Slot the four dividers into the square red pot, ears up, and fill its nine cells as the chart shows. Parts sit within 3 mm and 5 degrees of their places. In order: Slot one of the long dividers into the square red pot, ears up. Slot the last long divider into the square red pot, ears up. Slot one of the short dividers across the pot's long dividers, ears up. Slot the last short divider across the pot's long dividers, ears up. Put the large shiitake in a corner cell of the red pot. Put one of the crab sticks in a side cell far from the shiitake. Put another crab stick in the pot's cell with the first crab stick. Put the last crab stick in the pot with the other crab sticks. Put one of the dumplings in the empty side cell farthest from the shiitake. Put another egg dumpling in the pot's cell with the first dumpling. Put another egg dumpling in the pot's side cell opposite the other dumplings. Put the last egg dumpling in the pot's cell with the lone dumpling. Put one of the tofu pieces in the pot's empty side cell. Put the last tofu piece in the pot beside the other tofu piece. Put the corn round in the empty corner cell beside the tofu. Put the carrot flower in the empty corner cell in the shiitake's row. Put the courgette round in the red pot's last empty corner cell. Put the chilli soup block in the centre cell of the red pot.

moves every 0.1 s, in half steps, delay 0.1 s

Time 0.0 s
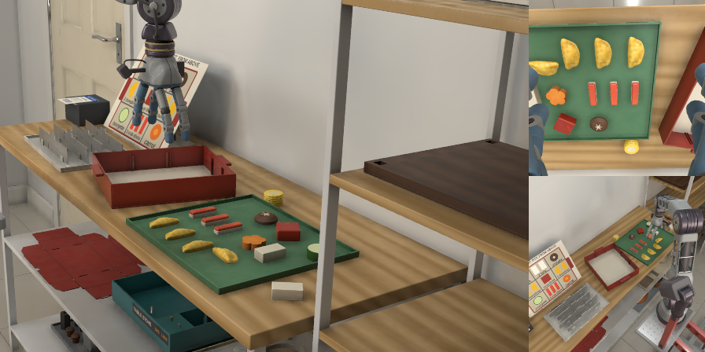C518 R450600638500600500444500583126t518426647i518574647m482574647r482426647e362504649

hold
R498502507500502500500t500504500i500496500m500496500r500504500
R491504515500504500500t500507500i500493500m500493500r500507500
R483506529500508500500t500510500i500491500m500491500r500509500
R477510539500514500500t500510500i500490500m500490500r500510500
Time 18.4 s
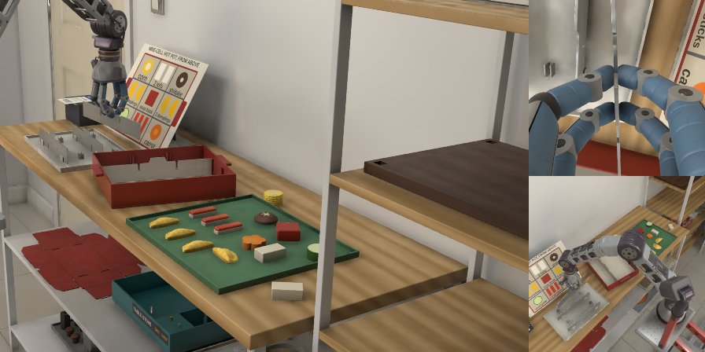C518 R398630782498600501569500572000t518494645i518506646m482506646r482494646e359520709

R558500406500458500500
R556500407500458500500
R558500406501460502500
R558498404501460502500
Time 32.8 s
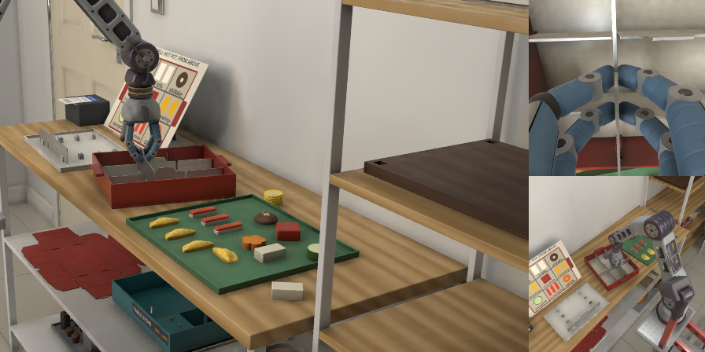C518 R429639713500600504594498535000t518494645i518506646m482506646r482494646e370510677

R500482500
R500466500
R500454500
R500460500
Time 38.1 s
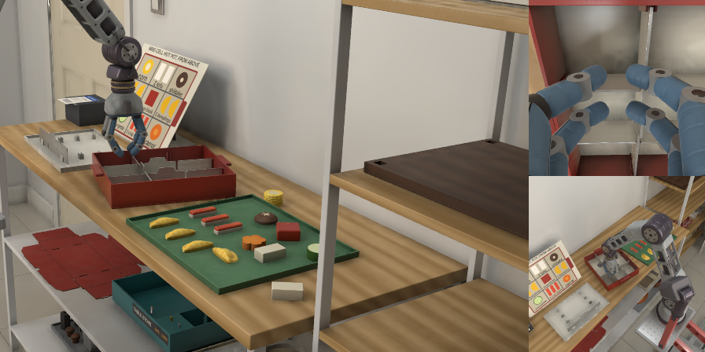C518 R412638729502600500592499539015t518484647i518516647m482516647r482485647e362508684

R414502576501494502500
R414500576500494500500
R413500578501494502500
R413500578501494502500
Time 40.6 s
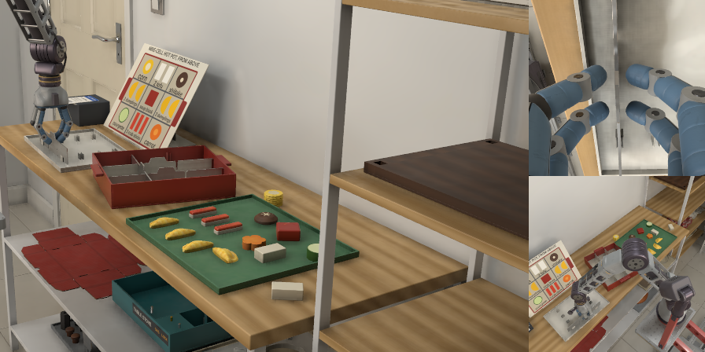C518 R356648779500600500586500551015t518484647i518516647m482516647r482485647e341518714

hold
R500500500t500504500i500497500m500496500r500504500
Rt500505500i500495500m500495500r500506500
Rt500505500i500495500m500495500
Rt500505500i500495500m500495500r500506500
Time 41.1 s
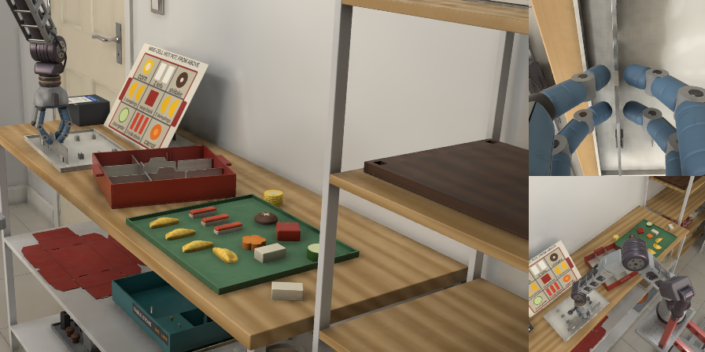C518 R356648779500600500586500551008t518488647i518512647m482512647r482488647e341518714

Rt500505500i500495500m500495500r500506500
Rt500505500i500495500m500495500r500506500
Rt500501499i500499499m500498499r500502499
Rt500512494i500483491m500482491r500518490
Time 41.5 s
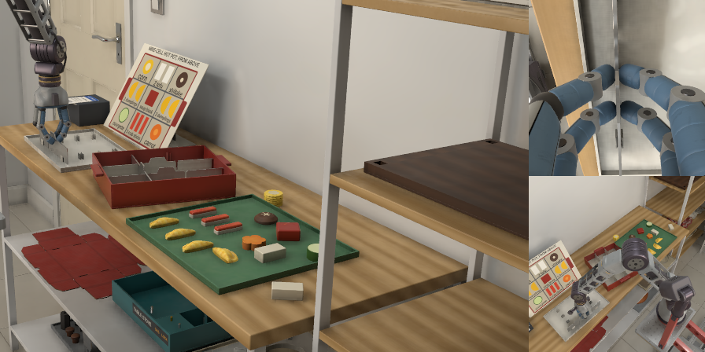C518 R356648779500600500586500551000t518493647i518509647m482509648r482493648e341518714

Rt500523486i500467479m500467478r500533478
Rt500530480i500459469m500458468r500541467
R500488500
R500470500t500528481r500540469
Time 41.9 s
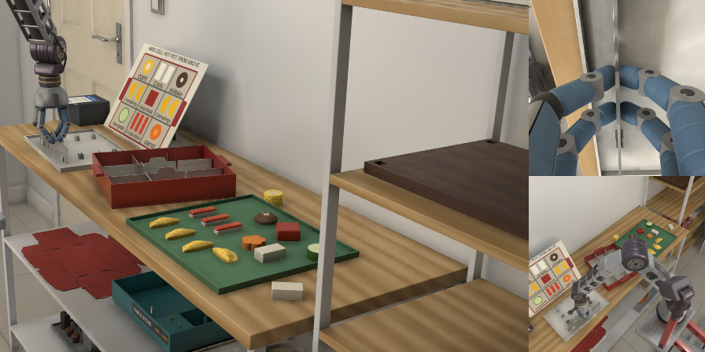C518 R356647779500600500586500551000t518495646i518507646m482507646r482495646e341518713

R500442500
R502420499
R520418489
R552440470500502500500
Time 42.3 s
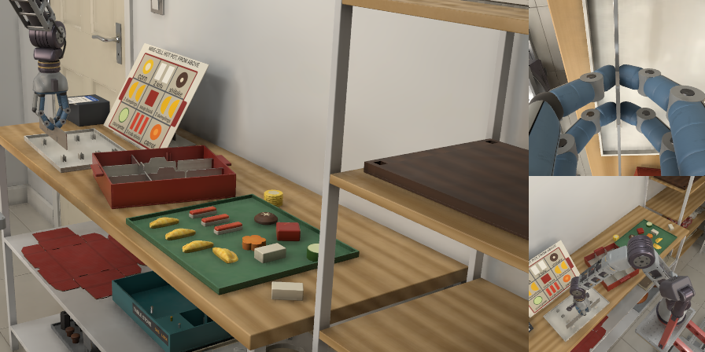C518 R357634778500600501586500551000t518495646i518507646m482507646r482495646e340512706

R581468452500504500500
R595488444500506500500
R598498441500506500500
R601500443500506500500
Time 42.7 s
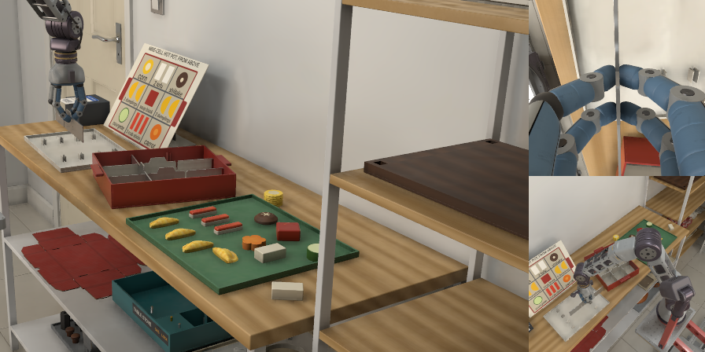C518 R375630768499600501588500548000t518495646i518507646m482507646r482495646e346510698

R600500441500504500500
R600500441500504500500
R600500441500506500500
R601500443500506500500
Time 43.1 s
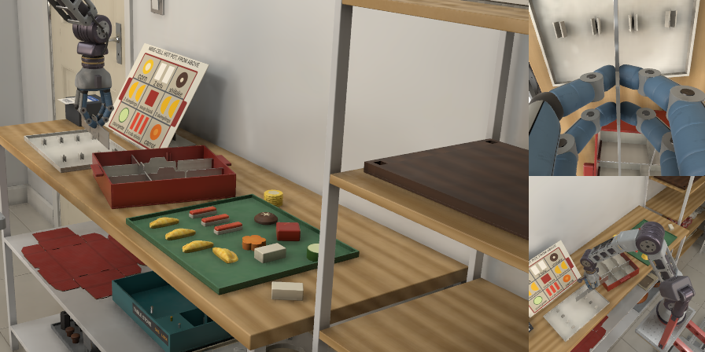C518 R393630757499600502589500546000t518495646i518507646m482507646r482495646e352509694

R601500443502506499500
R600500441502506499500
R600500441500506500500
R600500441500506500500
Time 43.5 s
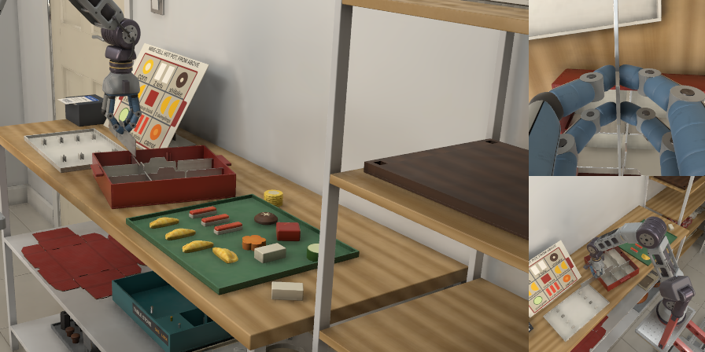C518 R416630744498600503591501541000t518495646i518507646m482507646r482495646e363511689

R600500441
R601498443499504498500
R599500443500506500500
R598500441500506500500
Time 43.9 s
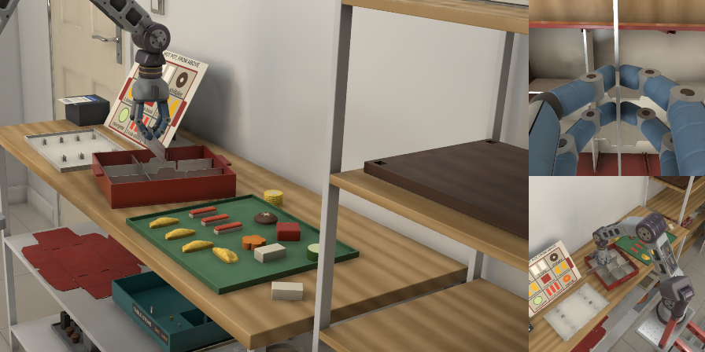C518 R436630733498600503592501538000t518495646i518507646m482507646r482495646e373514685

R588502448500506500500
R567500462
R543498474
R527498483499502498500
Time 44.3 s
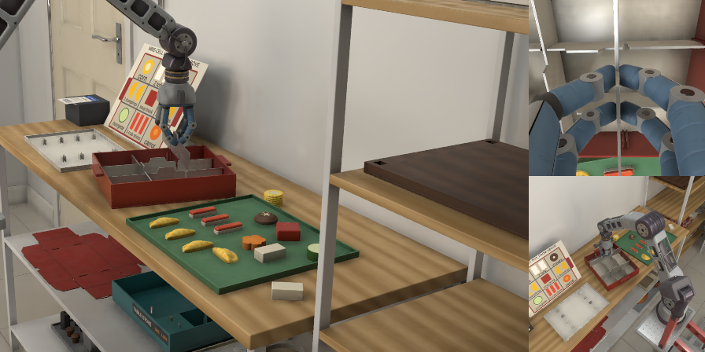C518 R450630724498600504593501536000t518495646i518507646m482507646r482495646e381518683

R516500492
hold
hold
hold
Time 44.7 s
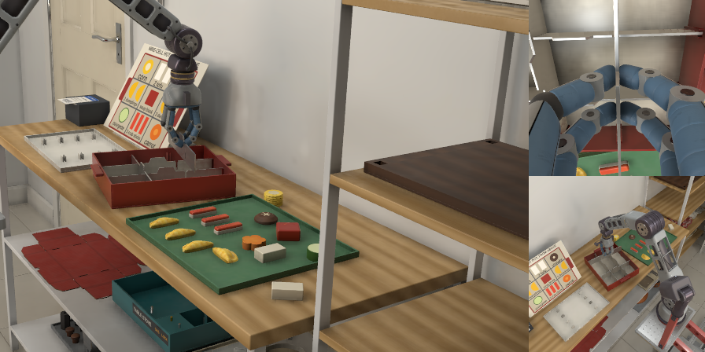C518 R452630723498600504594500535000t518495646i518507646m482507646r482495646e382518682

R498506499502498499500
R499514496
R498520494502500499500
R501520496
R501518498
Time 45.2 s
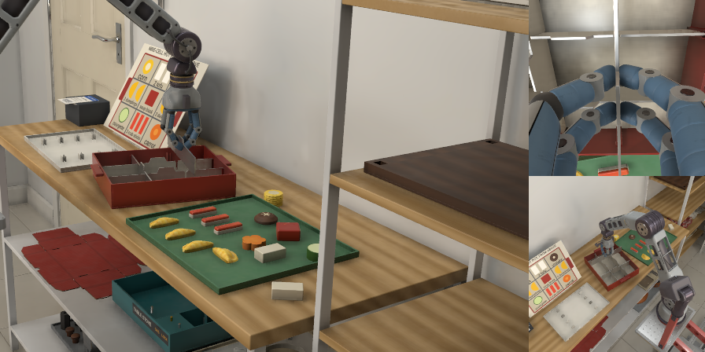C518 R452633722499600505593500536000t518495646i518507646m482507646r482495646e383519682

R502520499499500498500
R501520502498500499500
R499518502496500499500
R499512502
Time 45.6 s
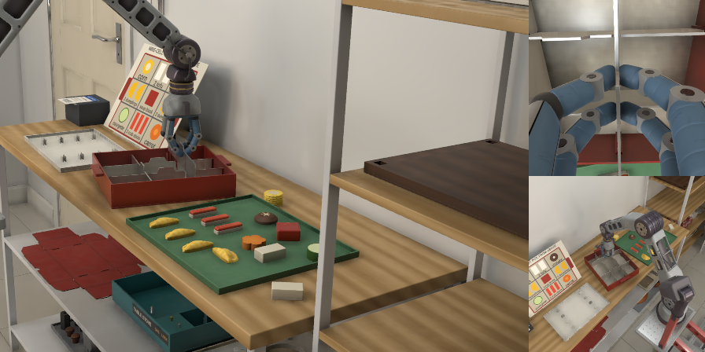C518 R452637722499600504593499536000t518495646i518507646m482507646r482495646e384520683

hold
hold
hold
R500510500498500499500
R499522502
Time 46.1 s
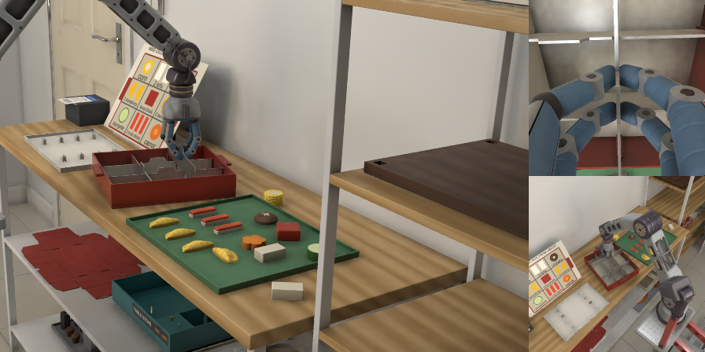C518 R452639722499600503593500536000t518495646i518507646m482507646r482495646e385521684

R499534502498500499500
R500534500
R500534500
R500528500
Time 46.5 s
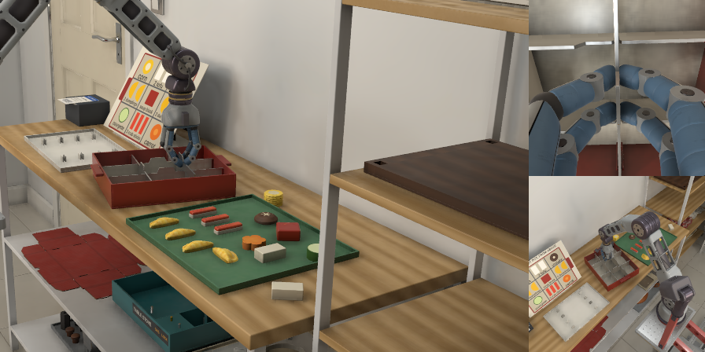C518 R452645723500600501593499536000t518495645i518507646m482507646r482495646e387523686

R500518500
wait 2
Rt500521487i500468479m500468479r500532479
Rt500508496i500488494m500488494r500512494
Rt500499500i500500501m500500501r500501500
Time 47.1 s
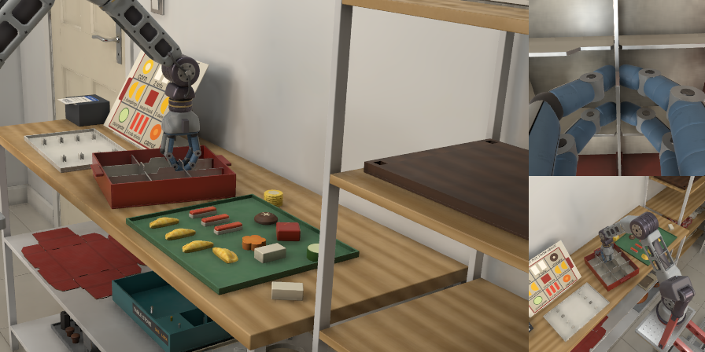C518 R452648723501600501593499536000t518494646i518507646m482507646r482494646e389524687

R500504500i500501500m500501500r500499500
hold
Rt500500499i500500499m500500499r500500499
Rt500498499i500502499m500502499r500498499
Rt500493500i500506500m500506500r500492500
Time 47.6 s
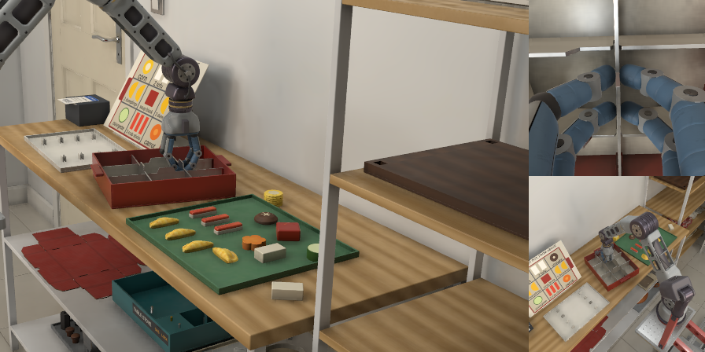C518 R452649723500600501593499536001t518492646i518510646m482510646r482492646e389524687

Rt500491501i500507500m500507500r500491500
Rt500495501i500504501m500504501r500494501
R500496500
R500478500
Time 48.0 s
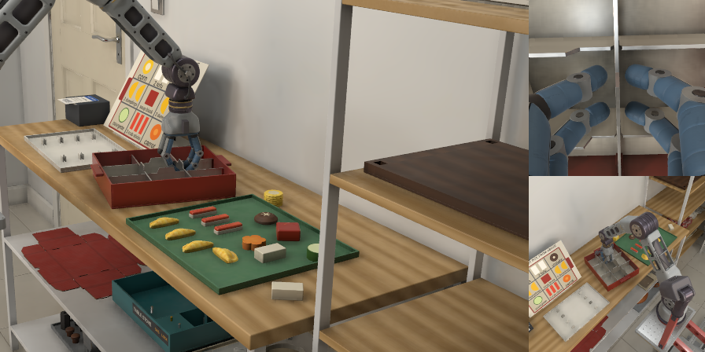C518 R452649723500600501593499536015t518484646i518516646m482516647r482484646e389524687

R500458500
R500450500r500501500
R500458500
R500474500
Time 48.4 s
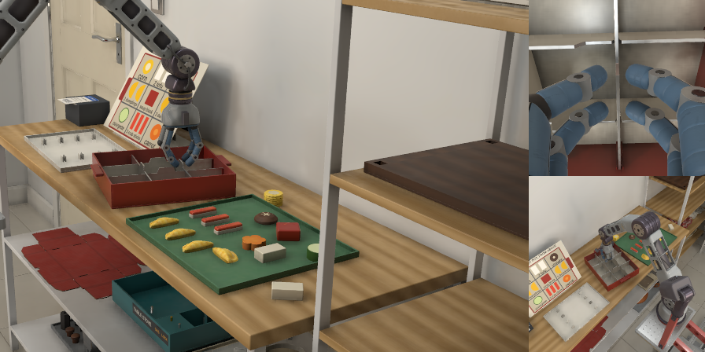C518 R452641723501600501593499536015t518485646i518515647m482515647r482484647e385521685

R500490500
hold
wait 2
B500498500
B500491500
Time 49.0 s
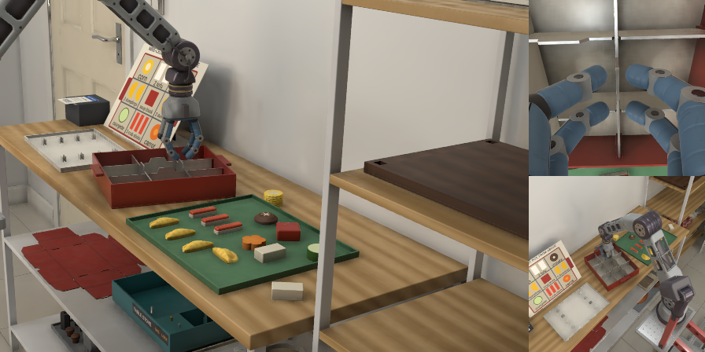C518 R452639723500600501593499536015t518485646i518515647m482515647r482485647e385520685

B500480500
B500469500
B500459501
B500450501
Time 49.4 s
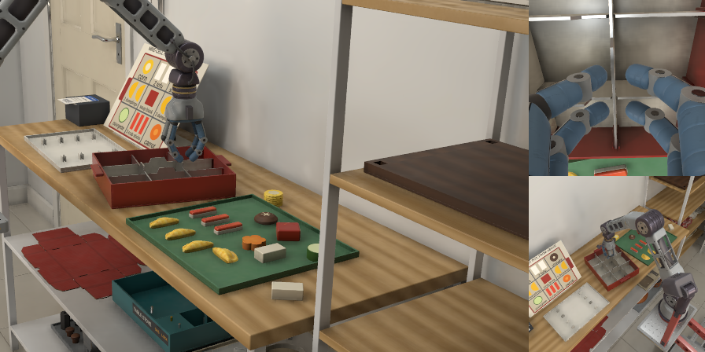C518 R456639717501600501593499536015t518485646i518515647m482515647r482485647e389520679

B500442501
B500435501
B500431501
B500428501
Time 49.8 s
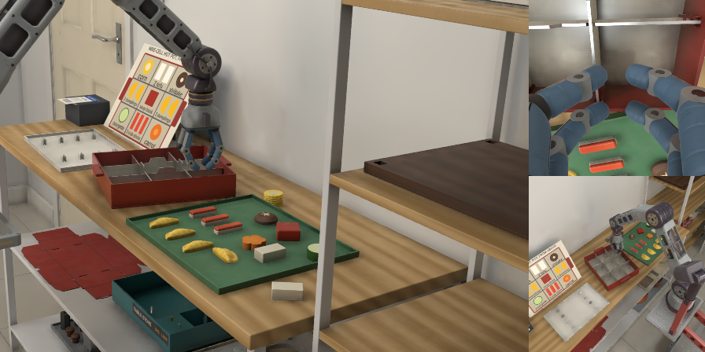C518 R468639699500600501593499536015t518485646i518515647m482515647r482485647e401520661

B499427501
B499427501
B500429501
B500432501
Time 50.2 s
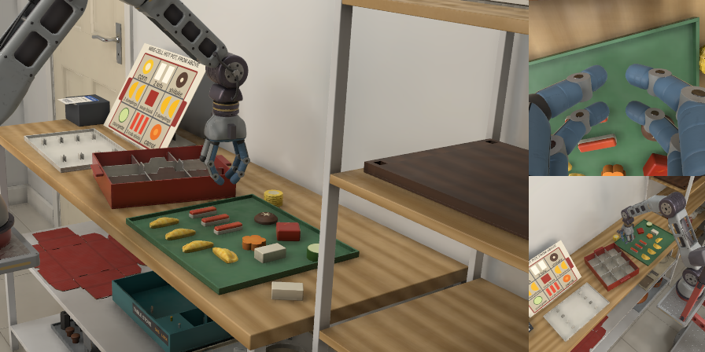C518 R486639672500600501593499536015t518485646i518515647m482515647r482485647e421521631

B499437501
B500444500
B500453500
B499462500
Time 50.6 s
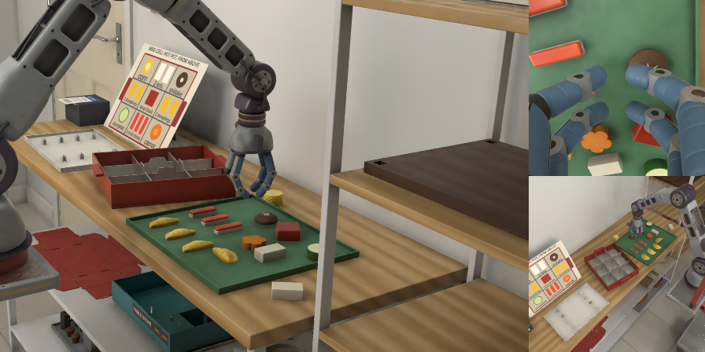C518 R500639652500600501593499536015t518485646i518515647m482515647r482485647e434521612

B500472501
B501482500
hold
hold
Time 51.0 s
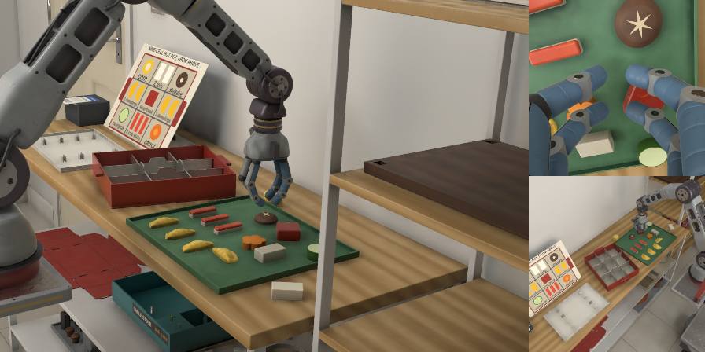C518 R505639643500600501593499536015t518485646i518515647m482515647r482485647e439520605

hold
hold
hold
R502500516500492500500t500498500i500502500m500502500r500498500
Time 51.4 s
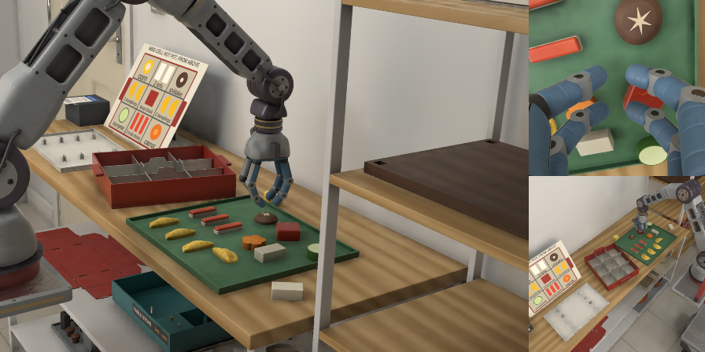C518 R505639644500600501593499536015t518485646i518515647m482515647r482485647e438521605

R503502536500484500500t500494500i500506500m500506500r500494500
R504504557498478501500t500491500i500509500m500509500r500491500
R506502563498474501500t500490500i500511500m500511500r500489500
R504502557498476501500t500489500i500511500m500511500r500489500
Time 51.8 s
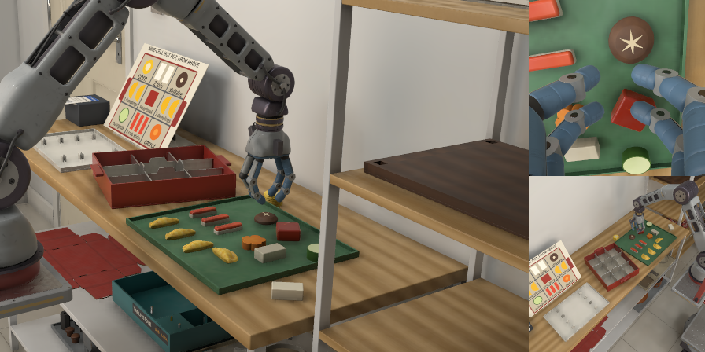C518 R506639653500600500587500549032t518476646i518524647m482524647r482476647e440524610

R502502541500484500500t500490500i500511500m500511500r500489500
R502502522500492500500t500493500
hold
hold
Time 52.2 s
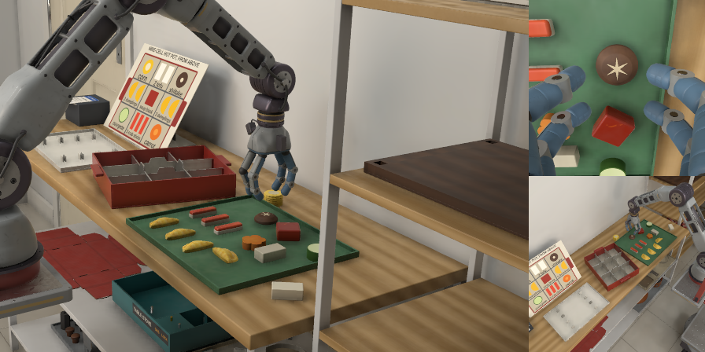C518 R507639658500600500583500556052t518466646i518534647m482534647r482467647e441526613

hold
hold
R500520500
R500542500
R500556500
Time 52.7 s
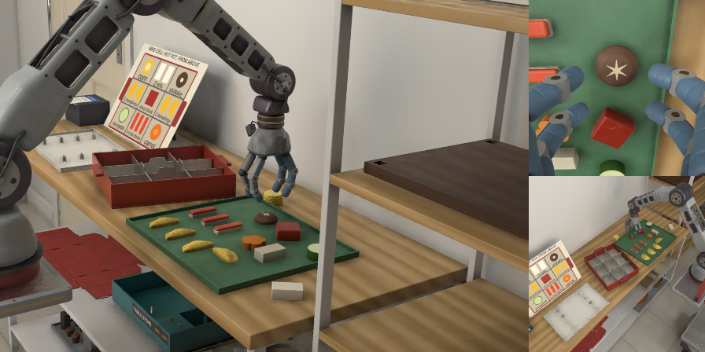C518 R507643659500600500583500556053t518466646i518534647m482534647r482466647e442528614

R498548501
R498542501
R498534501
R500532500
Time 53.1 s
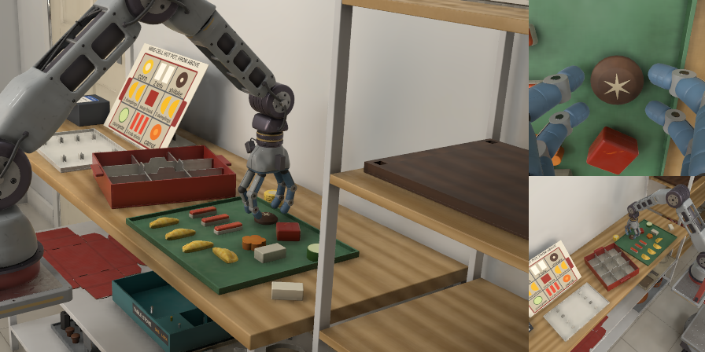C518 R506651659500600500583500555053t518466646i518534647m482534647r482466647e444530616

R500526500
R500516500
R500506500
R500502500
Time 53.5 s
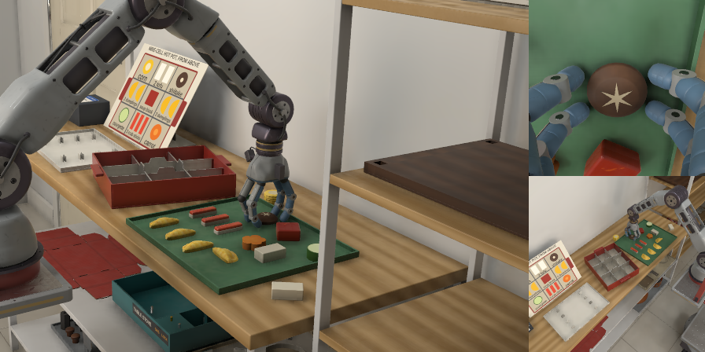C518 R506656659500600500583500555053t518466646i518534647m482534647r482466647e446533617

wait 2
Rt500503500i500497500m500496500r500504500
Rt500507500i500493500m500493500r500507500
Rt500510500i500490500r500505500
Rt500505500i500495500m500495500r500505500
Rt500501500i500499500m500495500r500505500
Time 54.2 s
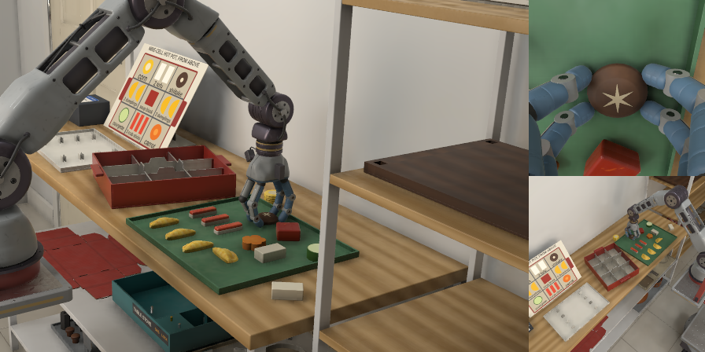C518 R507656659500600500583500555040t518473647i518529647m482528647r482471647e446533617

Rt500502499i500497499m500498499r500502499
Rt500503499i500496499m500497499r500502499
hold
R500500500
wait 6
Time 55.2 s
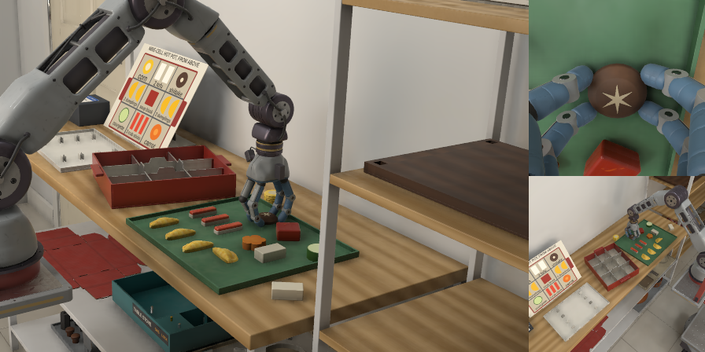C518 R507656659500600500583500555039t518473646i518528646m482527646r482473646e446533617

hold
R500496500
R500488500
R500468500
R500442500
R496428509500492500500
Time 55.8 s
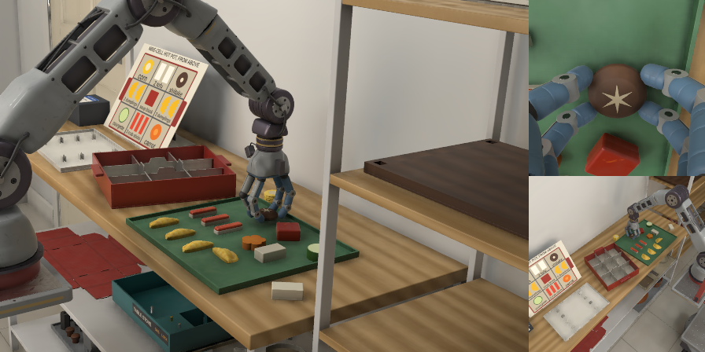C518 R506650659500600500583500556039t518473646i518528646m482527646r482473646e444530616

R488432524500476500500
R476452543500458500500
R467476556500440500500
R462492568500428500500
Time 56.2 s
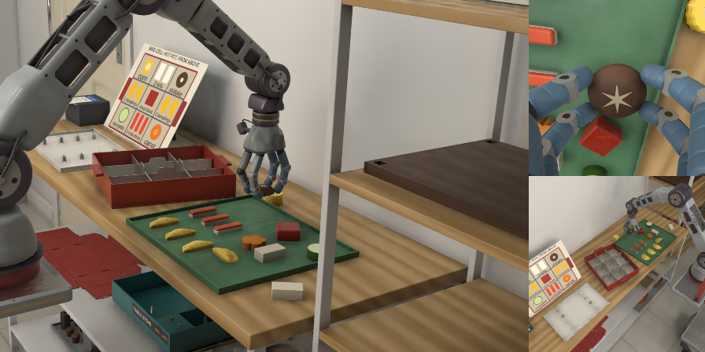C518 R503640664500600500570500571039t518473646i518528646m482527646r482473646e440526616

R459500573500424500500
R457500575501424502500
R459500573501424502500
R459500573500424500500
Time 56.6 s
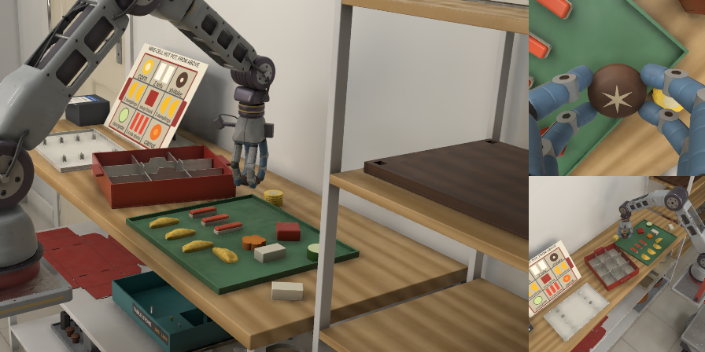C518 R494639681500600500518500598039t518473646i518528646m482527646r482473646e435528624

R459500573500424500500
R457500575500424500500
R459500575502424501500
R457502573502424501500
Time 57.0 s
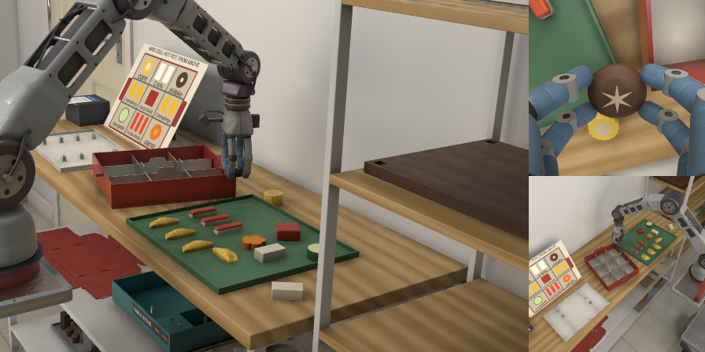C518 R485639696500600500465500594039t518473646i518528646m482527646r482473646e432532632

R459500573500424500500
R459500575500424500500
R459500575500424500500
R459500573502424499500
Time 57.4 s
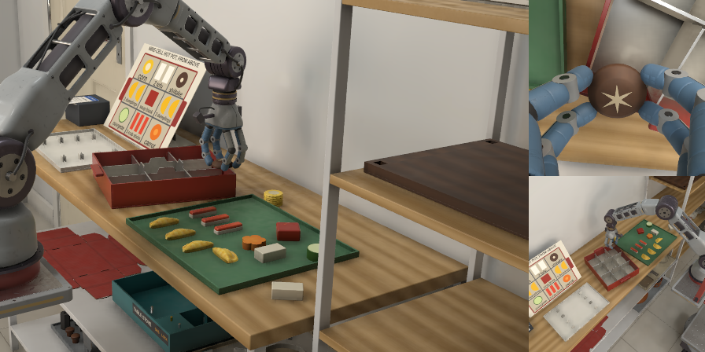C518 R478639709500600500427500568039t518473646i518528646m482527646r482473646e429535638

R457500573502424499500
R459500573500424500500
R459500575500424500500
R459500575500424500500
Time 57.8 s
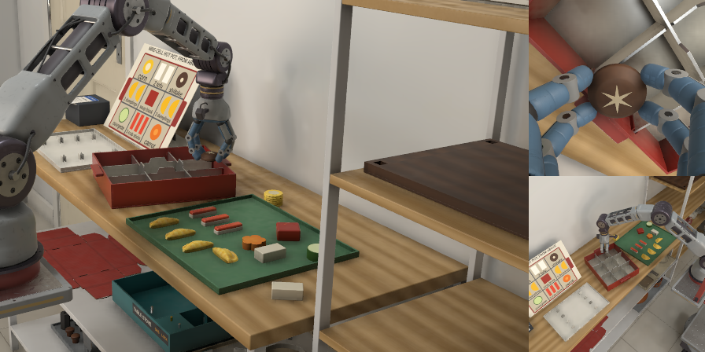C518 R470639724500600500402500521039t518473646i518528646m482527646r482473646e426541646

R457500573500424500500
R459502573500424500500
R459500573502424501500
R465502563501436502500
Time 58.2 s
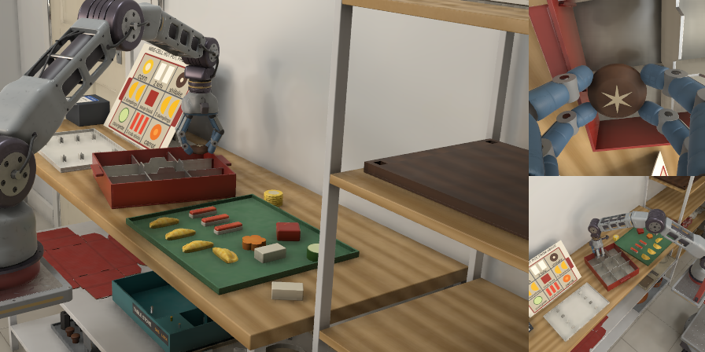C518 R461639738500600500405500468039t518473646i518528646m482527646r482473646e422550655

R475500546500454500500
R486502526500472500500
hold
hold
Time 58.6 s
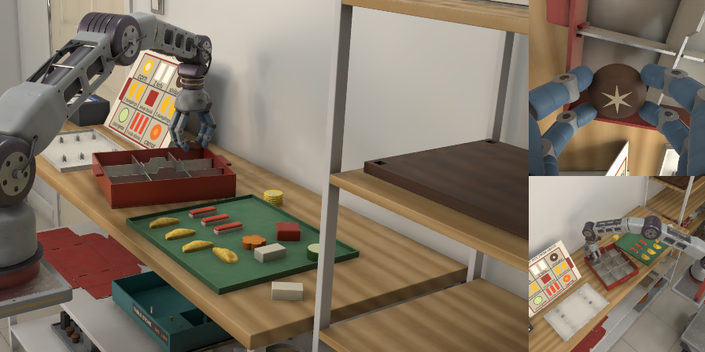C518 R457639747500600500419500442039t518473646i518528646m482527646r482473646e420559661

hold
R496518499
R494534500
R494540500
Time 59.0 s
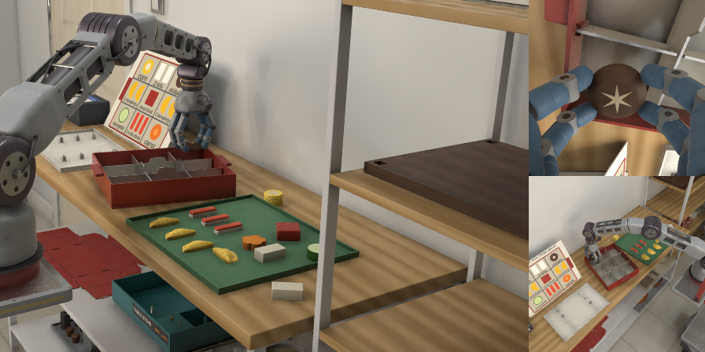C518 R456643747500600500419499442039t518473646i518528646m482527646r482473646e420560662

R498530501
R500518500
R500508500
hold
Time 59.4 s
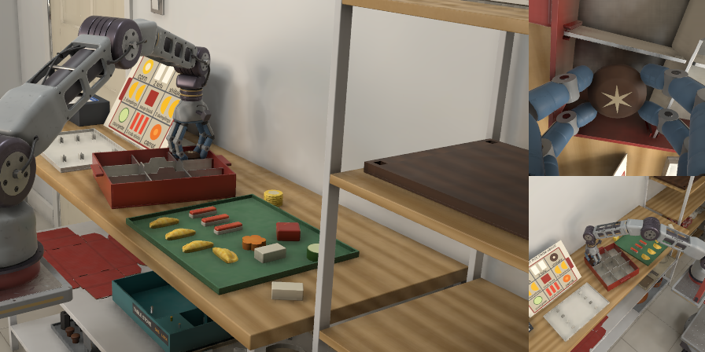C518 R456647747500600500419500442039t518473646i518528646m482527646r482473646e420561662

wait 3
Ri500497500m500498500r500501500
Rt500501500i500499500m500499500
Rt500499500i500501500m500501500r500499500
hold
Rt500499500i500501500m500501500r500499500
Rt500499500i500501500m500502500r500498500
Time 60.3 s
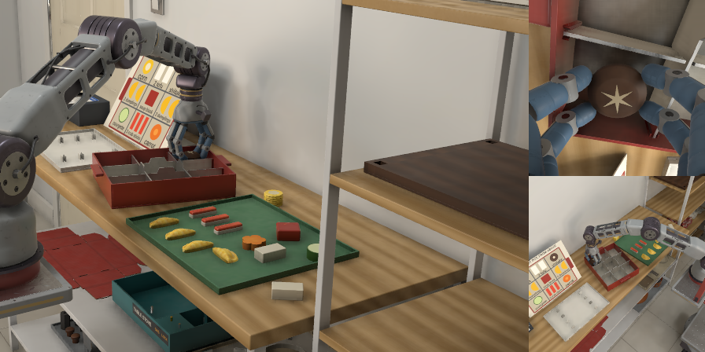C518 R456647747500600500419500442041t518472646i518529647m482528646r482472646e420561662

Rt500498500i500502500
hold
R500498500r500499500
R500484500t500499500m500501500r500499500
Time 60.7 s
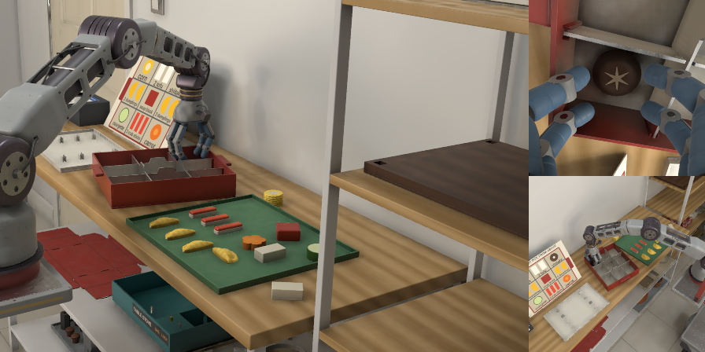C518 R456647747500600500419500442045t518470646i518531647m482530647r482470646e420561662

R500468500
R500462500
R500468500
R500480500
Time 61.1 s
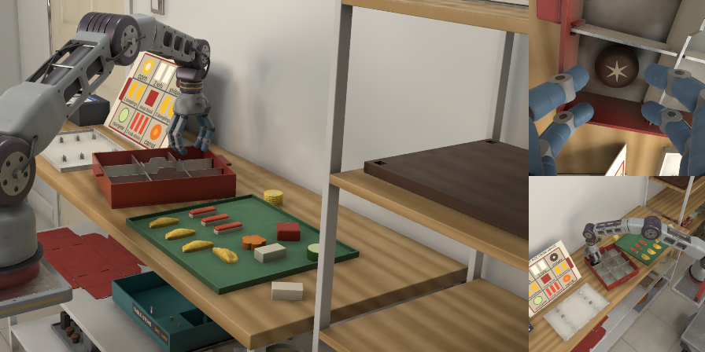C518 R456641747500600500419500442045t518469646i518531647m482531647r482470646e420559662

R500490500
hold
hold
Rt500496500i500504500m500504500r500496500
Rt500493500i500507500m500507500r500493500
